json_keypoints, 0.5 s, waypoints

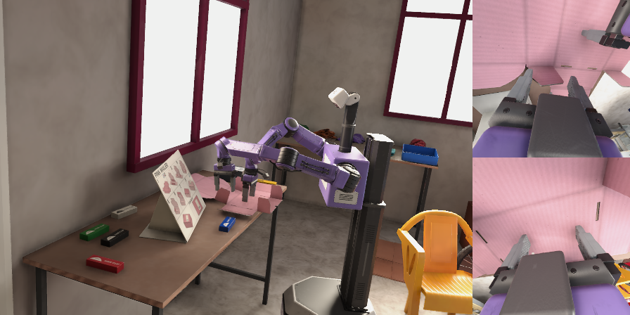R 503 22 15, 0 0 -100, -32 -95 0, 94. L 620 131 80, -12 4 -99, -94 32 13, 72. Base. Camera 488 2154 731, 4 -97 -23, -99 -7 9
{"right": {"points": [502.5, 22.5, 135.0, 520.6, 76.4, 15.0, 484.5, -31.6, 15.0]}, "left": {"points": [634.2, 125.3, 199.2, 576.3, 145.1, 86.1, 663.2, 115.9, 74.3]}, "base": [0.0, 0.0, 0.000]}

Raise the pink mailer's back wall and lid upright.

{"right": {"points": [504.4, 21.5, 119.8, 523.0, 75.4, -0.2, 485.9, -32.4, -0.2]}, "left": {"points": [605.6, 136.8, 212.4, 534.2, 161.2, 108.4, 618.0, 132.3, 84.6]}}
